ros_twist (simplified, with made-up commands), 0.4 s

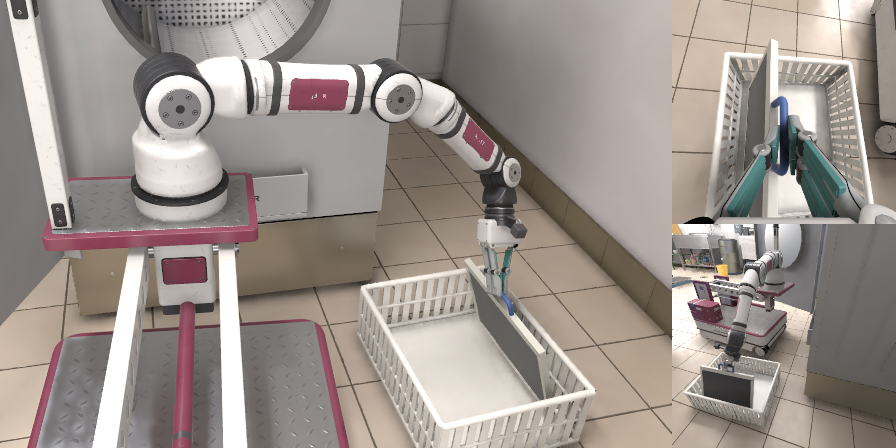R 389 -651 292, -48 3 -88, -14 98 12, 10. Camera -725 -76 1182, 83 -16 -53, -16 -99 5

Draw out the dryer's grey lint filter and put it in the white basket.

twist: {linear: {x: -0.007, y: 0.036, z: -0.096}, angular: {x: -0.01, y: 0.00, z: 0.02}}
gripper: {position: 0.000}
